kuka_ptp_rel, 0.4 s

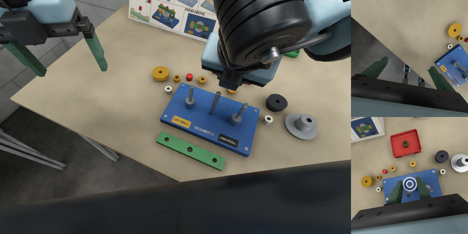R joints 144 34 -98 131 -97 100 126, 440 -164 142, 43 -27 -86, -53 -85 1, 35. L joints 140 39 -88 108 -72 98 -110, 469 165 185, 0 0 -100, 0 -100 0, 110. Torso joints 341. Camera 202 -8 404, 50 -6 -86, -13 -99 0

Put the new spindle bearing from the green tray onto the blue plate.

R: PTP_REL {A1 0.68, A2 -4.09, A3 1.05, A4 0.65, A5 2.55, A6 0.74, A7 4.67}
R: GRIP(23.9)
L: PTP_REL {A1 0.14, A2 -0.05, A3 0.08, A4 -0.05, A5 0.10, A6 0.11, A7 0.03}
SET_torso({t1 -1.0})
